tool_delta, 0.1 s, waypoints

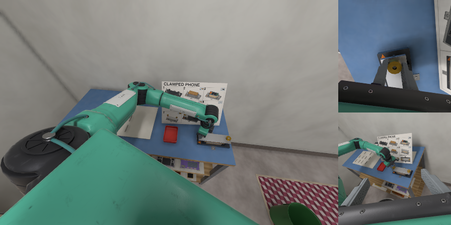R 512 185 3, -46 45 77, 89 18 42, 110. L 201 633 348, 1 100 2, 48 -2 88, 28. Base. Head 30 50. Camera 1558, 0 77 64, 100 0 0

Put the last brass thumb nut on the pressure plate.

R500500500500500500500 L501500504499500552484 B500499500
